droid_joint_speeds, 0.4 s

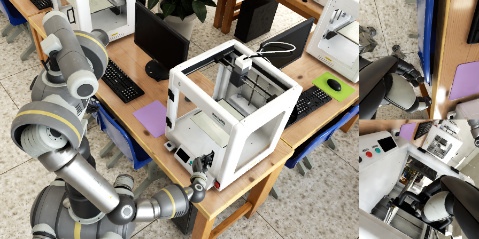R joints 43 20 -65 61 -42 45 -1, 576 55 242, 69 68 -26, -71 71 -1, 0, tips 13 45 100, 18 45 104, 4 37 101, -10 40 102, -23 43 91. L joints -4 67 -122 90 -79 -83 -23, 2 413 119, 99 -9 -13, 13 -1 99, 26, tips 13 -20 104, 18 -59 105, 3 -59 105, -10 -59 102, -23 -61 92. Torso joints 410. Camera 437 -799 1472, 0 66 -75, 99 9 8

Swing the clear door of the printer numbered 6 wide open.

[-0.20, 0.36, -0.01, 0.58, -0.02, -0.19, 0.07, 1.00, -0.004, -0.018, 0.026, 0.001, 0.013, 0.013, 0.001, 0.009, 0.006, 0.000, 0.000, 0.000, 0.000, 0.000, 0.000, 0.00, 0.00, 0.00, 0.00, 0.00, -0.01, 0.00, 0.67, 0.000, 0.000, 0.000, 0.000, 0.000, 0.000, 0.000, 0.000, 0.000, 0.000, 0.000, 0.000, 0.000, 0.000, 0.000, 0.000]
